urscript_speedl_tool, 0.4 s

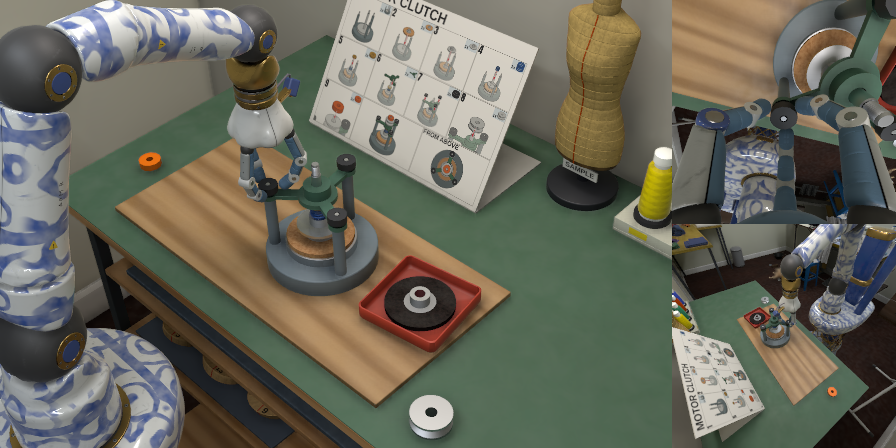R -151 916 1149, 0 100 0, 53 0 -85, 32, tips 0 -24 147, 22 9 146, -19 14 147. Base. Camera 1872, -4 66 75, 100 5 0

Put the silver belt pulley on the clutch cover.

speedl(in_tool([0.000, 0.000, -0.022, 0.00, 0.00, 0.00]), a=5)
rq_move(172)
set_thumb([0.000, -0.015, 0.000])
set_index([0.011, 0.011, 0.000])
set_middle([-0.015, 0.002, 0.000])
set_base([0.000, 0.000, 0.000])
